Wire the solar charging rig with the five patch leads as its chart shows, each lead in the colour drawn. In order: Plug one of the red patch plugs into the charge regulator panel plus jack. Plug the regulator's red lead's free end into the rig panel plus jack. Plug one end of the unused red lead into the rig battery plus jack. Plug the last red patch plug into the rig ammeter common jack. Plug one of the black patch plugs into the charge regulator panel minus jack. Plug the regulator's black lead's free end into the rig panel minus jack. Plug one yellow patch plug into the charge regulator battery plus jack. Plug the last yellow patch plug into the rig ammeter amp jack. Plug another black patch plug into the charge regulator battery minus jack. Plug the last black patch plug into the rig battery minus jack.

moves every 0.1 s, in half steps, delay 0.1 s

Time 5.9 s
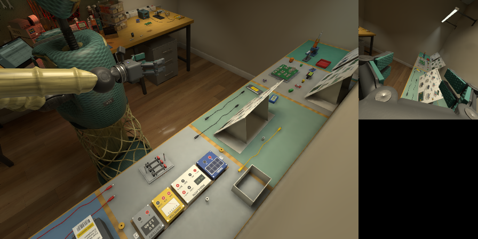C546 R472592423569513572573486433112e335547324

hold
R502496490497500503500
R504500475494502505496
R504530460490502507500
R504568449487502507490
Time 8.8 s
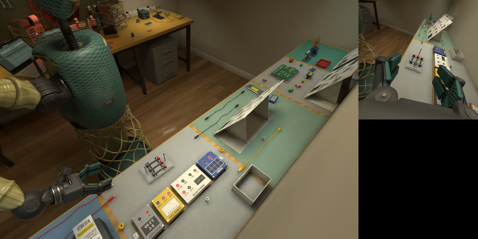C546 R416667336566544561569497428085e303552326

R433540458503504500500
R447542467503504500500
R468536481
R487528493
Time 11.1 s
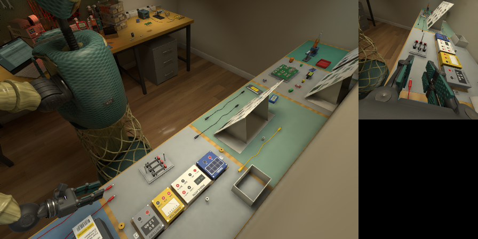C546 R408686331568549555563501422032e302560321

R462532580502508490500
R461542570505506490500
R475554546507502493500
R491550522
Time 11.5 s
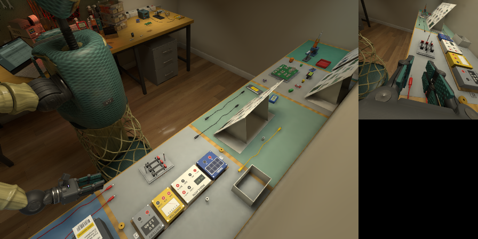C546 R401695345573544552559499419032e289572318

R498534510501500499500
R498516504
hold
hold
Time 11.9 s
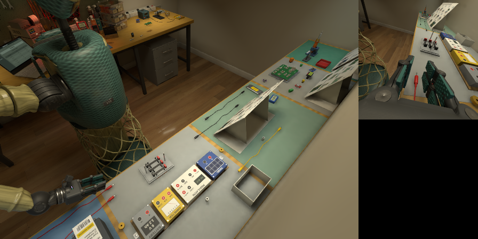C546 R401702347574542553559500419032e286582315

hold
hold
R506510500
R510524499
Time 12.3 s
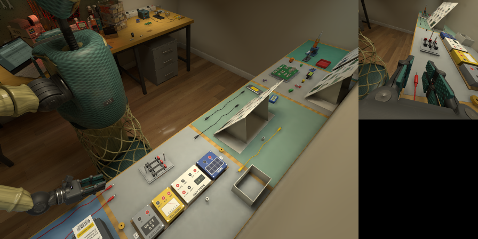C546 R401702346573542553559500419032e286581315

R513538496
R514544495
R510540499
R504530502
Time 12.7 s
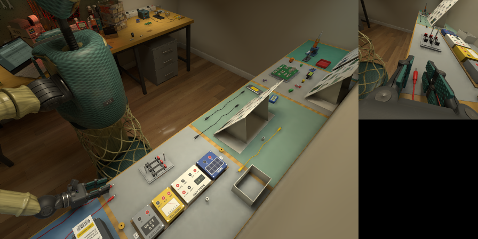C546 R404711346573542553559500419032e288590311

R500518500
R500508500
hold
R500506500500500503490
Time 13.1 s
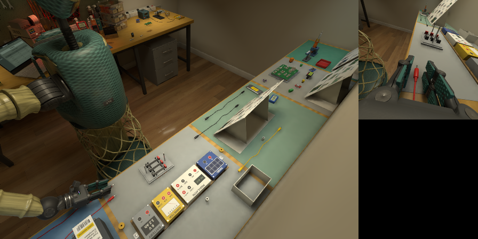C546 R404713346574542553559499419032e288594309

R500506500500500503490
R499506501500500503471
hold
R500506503
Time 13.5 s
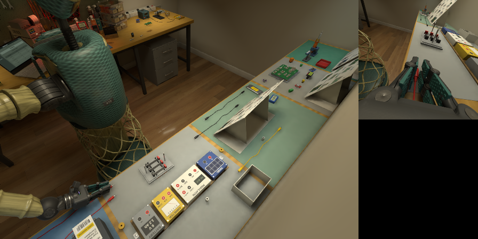C546 R404713345573542553559499419012e289594309

hold
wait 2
R501484507496498498500
R508458514492494494500
R525434529492490486500
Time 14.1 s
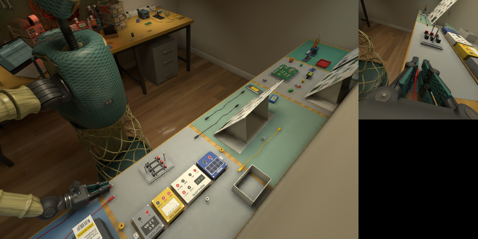C546 R404712346573542553559498419011e288593309

R543424545494486476500
R557434551497484470500
R562446551501484466500
R568456546500486465500e525556471
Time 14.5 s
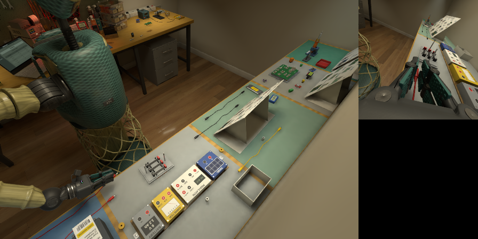C546 R412698354574534558566485426011e286592310

R572460545498490466500e558532465
R582462543494492467500e565532464
R591464538487496468500e558546468
R594466530478498471500e553544472
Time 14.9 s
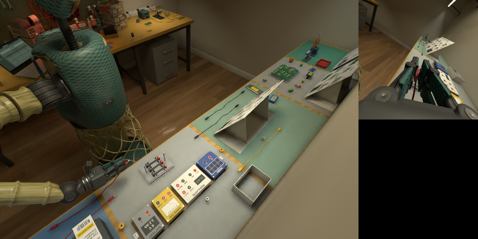C546 R428689365574517565566467433011e297601304

R595468525474500475500
R591474524469502479500e546540479
R584480522466504485500e542540483
R573486519463506490500
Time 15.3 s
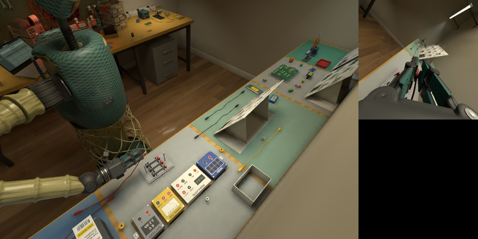C546 R448682371576514564559443442011e310609298

R566492520463504493500
R559498521462504497500
R552502520462504500500
R545504521463504502500
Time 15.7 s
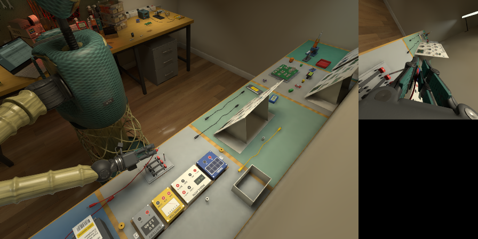C546 R463680376578526556554427459011e319615296

R543508520462502503500
R539510518462502506500
R539510518463502507500
R535510517463500510500
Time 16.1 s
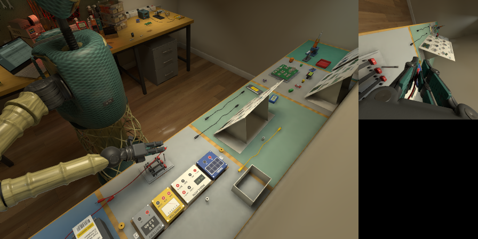C546 R472681381578543545555419480011e329621294

R534510512463500510500
R534510509464500512500
R534510507466498513500e587440514
R534508504464498515500e591428521
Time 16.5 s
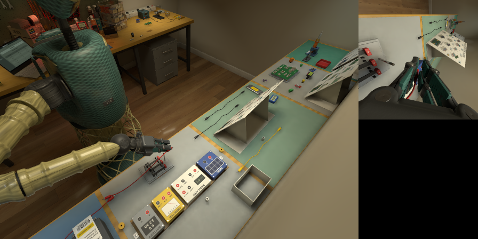C546 R480684384575558531561420502011e346613295

R534508501464498515500e593422528
R534504495464496517500e590414537
R534502492466494519500e584408542
R534502487468494519500
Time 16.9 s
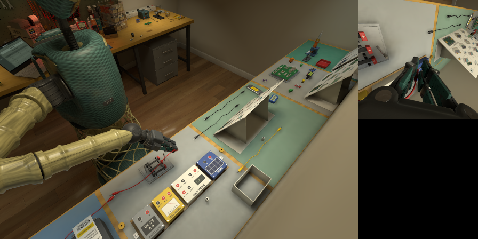C546 R487685384568572516568431524011e365597301

R536500485468494519500
R534500481468494522500
R537500478468494522500e577426564
R536502477471494522500e572442561
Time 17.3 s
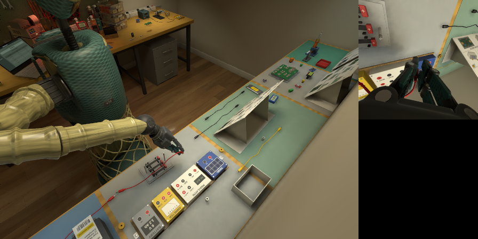C546 R495686380556583500575449542011e382578313

R535504473471492522500e569452561
R535506473472490523500e568462560
R535510473472490523500e566474556
R532520473472490523500e569488553
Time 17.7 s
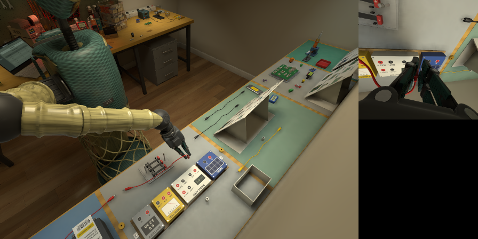C546 R502687375542589485578473556011e397568326

R528530474472490523500e568500549
R519532482480490519500
R509530492487492512500
R500520497
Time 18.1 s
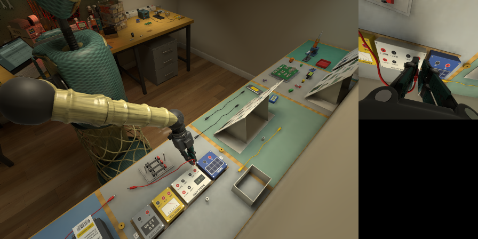C546 R509692370529591470576497565011e410567336

hold
hold
hold
hold
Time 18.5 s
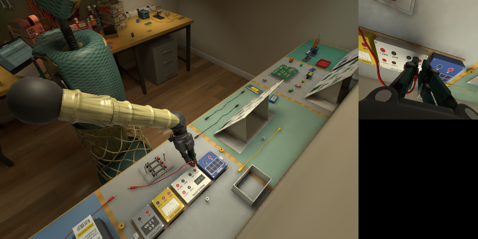C546 R509695369528591468575500566011e413568338

hold
hold
hold
hold
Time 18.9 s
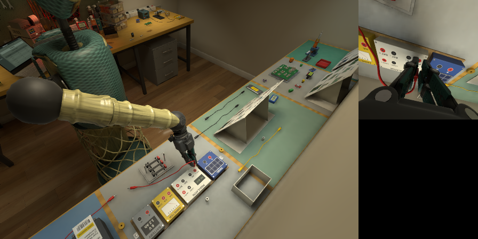C546 R509695369528591468575500566011e413568337

R500500500
hold
hold
hold
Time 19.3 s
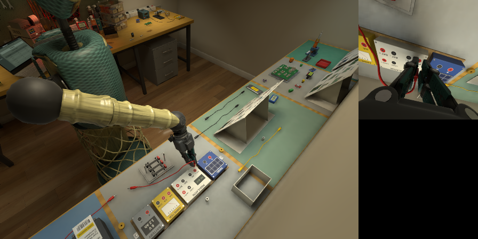C546 R509695369528591468575500566011e413568337

hold
R500504500
R501510499501500499500
R503518497504500496500
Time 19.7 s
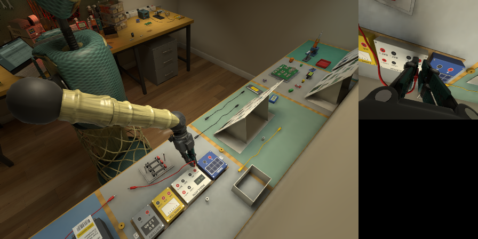C546 R509695369528591468575500566011e413568337

R504522496506500495500
R504524499504500496500
R503522500503500497500
R503516500
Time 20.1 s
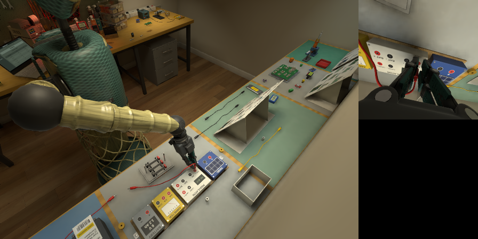C546 R509700368530591472575495566011e413572335

R500510500
R500506500
R500504500
R500502500500500500500
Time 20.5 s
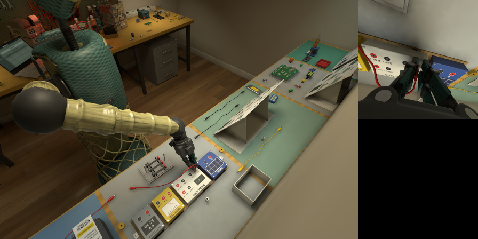C546 R510702368532591472575494566011e414574335

hold
hold
R500510500
R500518500
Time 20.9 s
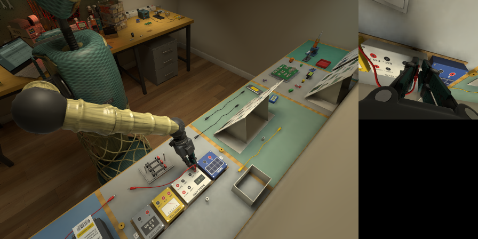C546 R510702368532591472575494566011e414574335

R500526500
R500530500
R500530500
hold
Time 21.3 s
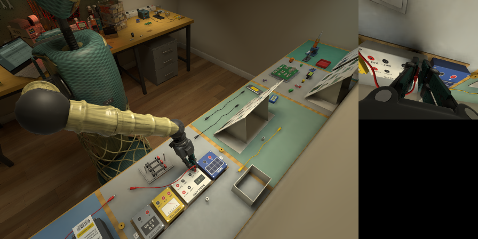C546 R510705369533590471575494566011e415575335

R500518500
R500514500
R500506500
R500498500
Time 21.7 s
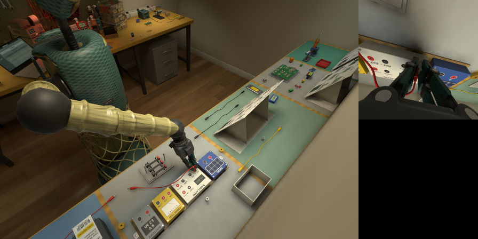C546 R510705369533590470575494566011e415575335

hold
R500498500
hold
hold
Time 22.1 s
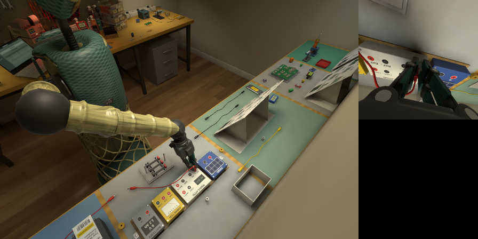C546 R510705368531591472575494566011e415575335

R500498500500500500513
hold
hold
hold
R494490505500498503500
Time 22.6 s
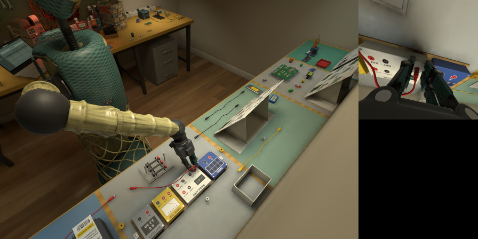C546 R510705368531591472575494566024e415575335

R485472514500498506500
R471452519498494513500
R453440523496490525500
R444440517495486532507
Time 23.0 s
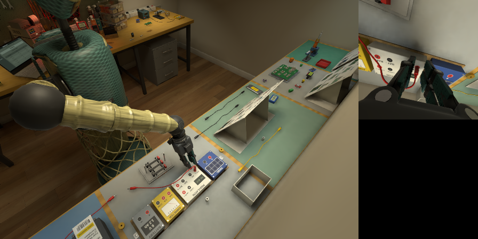C546 R506699371528592472573498568024e412570336

R443450510495486532500
R443464498496486534509
R441474487498484535500
R438480476498484535508
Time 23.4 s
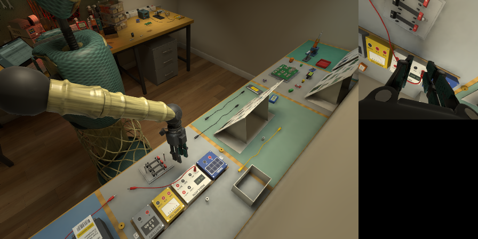C546 R494688372509595470564517575039e407561338

R434484466498486535500
R431490453500486535509
R424498440503488535500
R421504431506488536500
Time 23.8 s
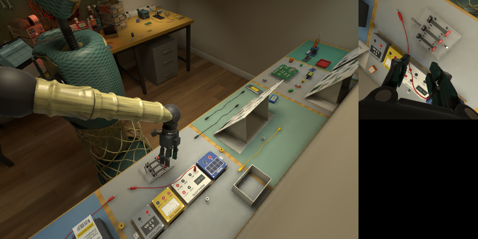C546 R480684365489594469549533581056e402560335

R424508429509488536500
R428510433510490534500
R434512439512492536500
R441512449513492534500
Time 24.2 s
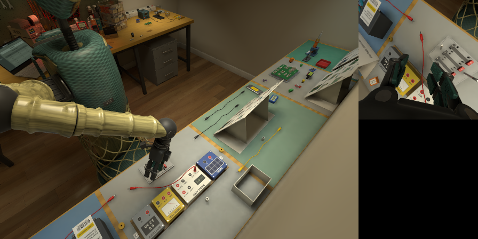C546 R464686350468591472532538587056e393564326

R450512462515494533500
R457510475517494533500
R462510483517494533500
R468512492517494533500
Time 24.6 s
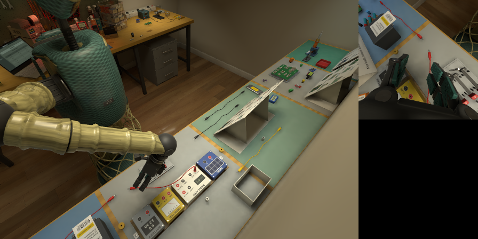C546 R453688341448583480518534592056e391571321

R473512498518496530500
R476512504520496530500
R477512508520496530500
R480518511520496530500e535538500
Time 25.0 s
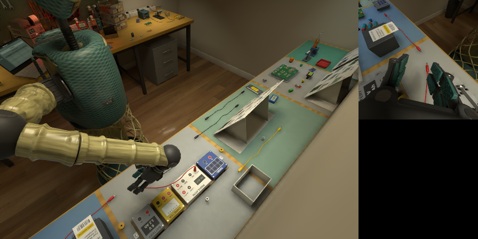C546 R447690340430571489508524597056e395578319

R484522512520498530500
R487528512520498530500
R488538514522498529500
R491540511518498525500
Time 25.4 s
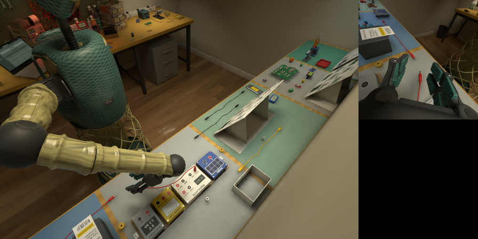C546 R443695342416554496502510600056e402588319

R496534507511498517500
R498522504505500509500
R499510501
hold
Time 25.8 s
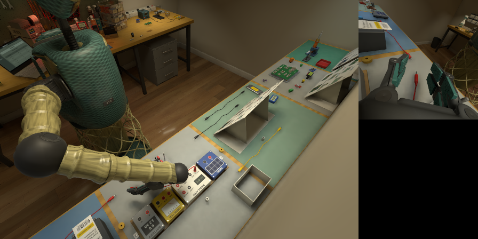C546 R442702344409542500500500600056e408598319

hold
hold
hold
R496510504500500500491
R490522507500500500476
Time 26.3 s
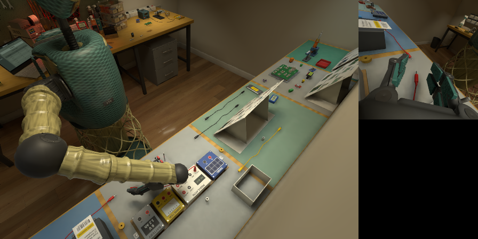C546 R442703344409542500501500600056e408599318

R487536510
R486542511
R488540508e510520502
R496530504
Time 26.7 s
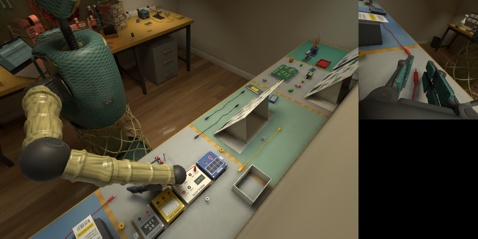C546 R439710346409542501501500600032e409603318

R501516501
hold
hold
R500508500500500497490
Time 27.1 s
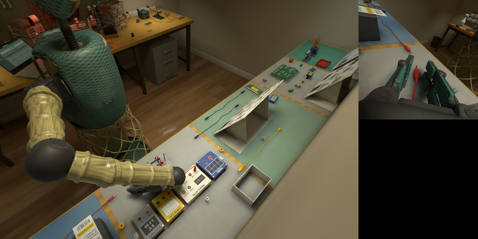C546 R438713346409541501501500600032e410605318

R500508500500500497490
R501508501500500497490
R500508500500500500490
R500508500500500500490
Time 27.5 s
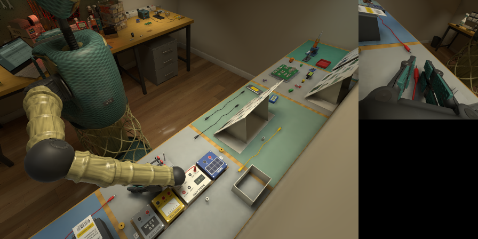C546 R439713346409542500501500600021e410605318

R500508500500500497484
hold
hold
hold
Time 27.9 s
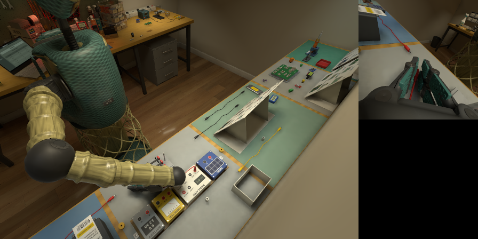C546 R439713346409542501501500600011e410605318

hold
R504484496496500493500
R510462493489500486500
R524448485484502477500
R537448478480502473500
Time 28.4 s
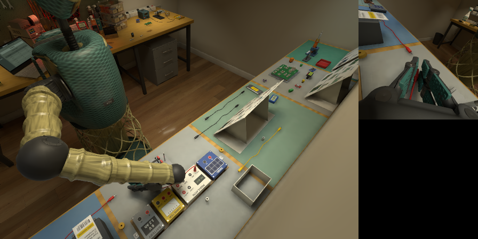C546 R440708345412548498501505600011e408600318

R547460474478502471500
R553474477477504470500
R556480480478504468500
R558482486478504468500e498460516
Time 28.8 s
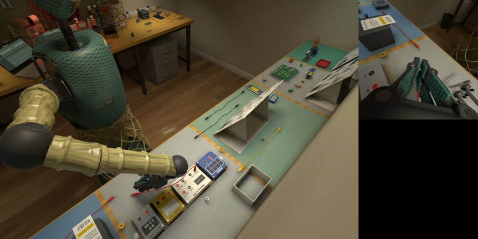C546 R451700340425566491507521598000e404589319

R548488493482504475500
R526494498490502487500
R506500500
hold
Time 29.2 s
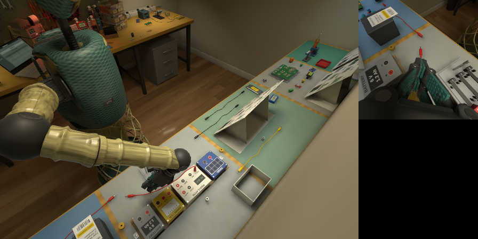C546 R459698339435575486512529595000e404583322

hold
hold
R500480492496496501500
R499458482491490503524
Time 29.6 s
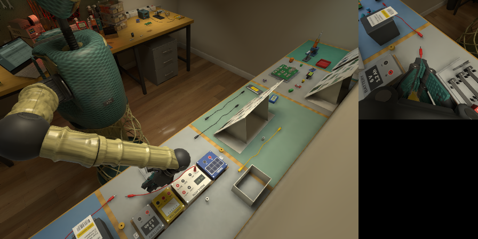C546 R459698339435575485512529595000e403583322

R492448469483488502500
R481450460476488501540
R470464460477494502535
R461476473483500505516
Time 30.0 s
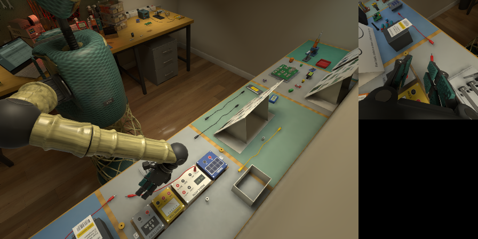C546 R456688331437571470504542591045e401574325

R456486509494500514500
R458490545505496523500
R469498554515494527500
R479506545523494528500
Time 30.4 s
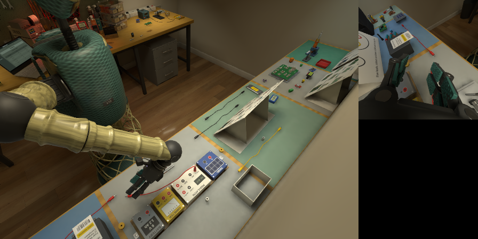C546 R447685335429563467497544590056e400570326

R484516524529496528500e523534495
R484522507530498526500e519542488
R486528497529498525500
R486536491530500524500
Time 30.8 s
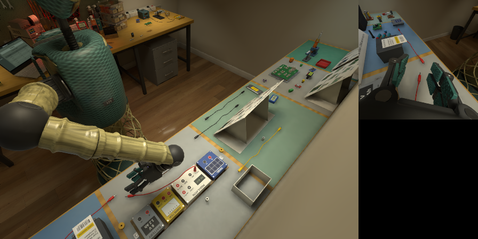C546 R443688339419553477488523597056e404577325

R485550487529500522500
R488558487524498519500
R493552493514498512500
R497534497505500506500
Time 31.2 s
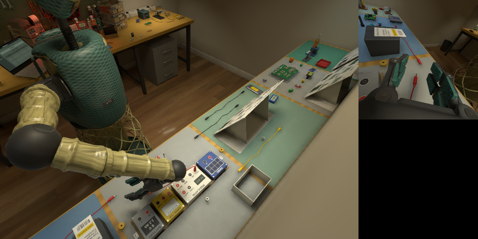C546 R441699336411543486485502599056e407591320

R499516501
hold
R500500500
hold
hold
